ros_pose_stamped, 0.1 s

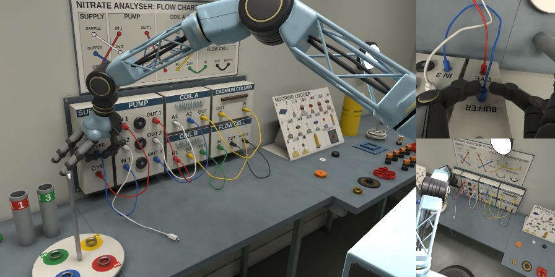R 953 266 188, 31 -1 -95, 3 100 0, 11, tips 0 -19 158, 30 122 159, 0 16 159, -30 123 158. Base. Camera 13 701 652, 67 -65 -37, -68 -73 3
pose: {position: {x: 0.9531, y: 0.2656, z: 0.1882}, orientation: {x: 0.017, y: 0.987, z: -0.002, w: 0.159}}
gripper: {position: 0.0110}
thumb: {thumb_x: 0.0000, thumb_y: -0.0187, thumb_z: 0.1577}
index: {index_x: 0.0303, index_y: 0.1224, index_z: 0.1587}
middle: {middle_x: 0.0000, middle_y: 0.0156, middle_z: 0.1593}
ring: {ring_x: -0.0303, ring_y: 0.1229, ring_z: 0.1585}
base: {forward: 0.0000, left: 0.0000, turn_left: 0.000}

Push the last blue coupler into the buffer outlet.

pose: {position: {x: 0.9530, y: 0.2656, z: 0.1882}, orientation: {x: 0.017, y: 0.987, z: -0.003, w: 0.159}}
gripper: {position: 0.0158}
thumb: {thumb_x: 0.0000, thumb_y: -0.0207, thumb_z: 0.1579}
index: {index_x: 0.0303, index_y: 0.1243, index_z: 0.1573}
middle: {middle_x: 0.0000, middle_y: 0.0184, middle_z: 0.1601}
ring: {ring_x: -0.0303, ring_y: 0.1249, ring_z: 0.1570}
base: {forward: 0.0001, left: 0.0000, turn_left: 0.000}
